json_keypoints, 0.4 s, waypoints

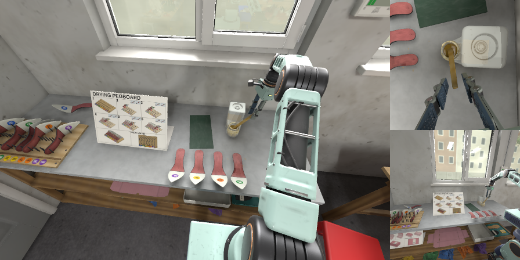R 670 -107 165, -5 15 -99, 98 18 -2, 36. Base. Head 6 49. Camera -2 143 762, 66 7 -75, 10 -99 0
{"arm": {"points": [676.2, -125.3, 283.9, 642.9, -112.1, 166.0, 697.9, -102.2, 164.9]}, "base": [0.0, 0.0, 0.000], "head": [0.101, 0.852]}

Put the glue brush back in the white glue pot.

{"arm": {"points": [674.8, -123.1, 270.8, 641.8, -109.9, 152.8, 696.7, -100.1, 151.7]}, "base": [0.0, 0.1, 0.000], "head": [0.098, 0.850]}
